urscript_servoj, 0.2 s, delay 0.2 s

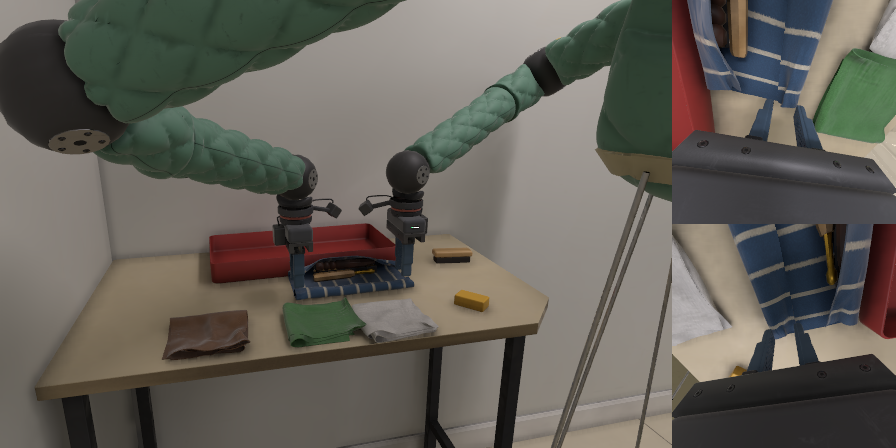R joints 73 31 -112 111 62 -68 28, 579 -31 44, 1 0 -100, 88 -47 0, 28. L joints 63 44 -94 104 63 -72 -51, 678 179 44, 0 0 -100, -90 43 0, 30. Torso joints 866. Base. Camera -55 697 417, 73 -62 -28, -65 -76 0
servoj([1.2704, 0.5358, -1.9593, 1.9459, 1.0829, -1.1850, 0.4817]) # right
rq_move(190) # right
servoj([1.0911, 0.7688, -1.6471, 1.8180, 1.1073, -1.2653, -0.8851]) # left
rq_move(186) # left
set_torso([0.866])
set_base([0.000, 0.000, 0.0000])

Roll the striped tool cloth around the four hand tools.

servoj([1.2642, 0.5270, -1.9770, 1.9291, 1.0727, -1.1653, 0.4849]) # right
servoj([1.0773, 0.7605, -1.6521, 1.7990, 1.0957, -1.2502, -0.8883]) # left
